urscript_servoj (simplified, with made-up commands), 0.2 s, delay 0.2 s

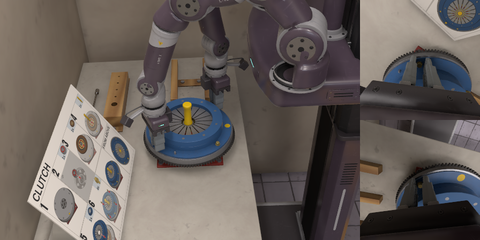R joints -34 30 58 104 0 -12 9, 239 -70 90, -1 -1 -100, -41 91 0, 16. L joints -14 35 61 65 -1 19 -141, 419 104 90, 1 0 -100, 41 -91 0, 19. Torso joints 855. Base. Camera 298 1097 1023, 4 -76 -65, -100 0 -6
right: servoj([-0.5887, 0.5273, 1.0158, 1.8165, 0.0070, -0.2106, 0.1606])
right: rq_move(212)
left: servoj([-0.2365, 0.6058, 1.0637, 1.1391, -0.0119, 0.3253, -2.4682])
left: rq_move(204)
set_torso([0.855])
set_base([0.000, 0.000, 0.0000])

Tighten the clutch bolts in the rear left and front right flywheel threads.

right: servoj([-0.5521, 0.5204, 1.0215, 1.8088, -0.0153, -0.2019, -0.6497])
left: servoj([-0.2244, 0.5961, 1.0637, 1.1675, -0.0001, 0.3055, -1.6958])
left: rq_move(212)
set_base([0.000, 0.000, -0.0002])
